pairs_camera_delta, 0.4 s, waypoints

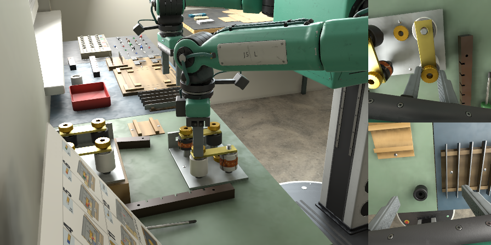R -34 -139 1216, 3 91 41, -37 -38 85, 110. L 31 52 892, 2 91 42, -2 42 -91, 28. Base. Camera 504, -3 -91 -42

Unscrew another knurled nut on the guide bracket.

R: position x=+0 y=+0 z=+0 | L: position x=+0 y=+0 z=+0 rotation rx=-1.0 ry=-28.4 rz=-13.1 grip=-28 | base forward=+0 left=+0 turn_left=+0.0
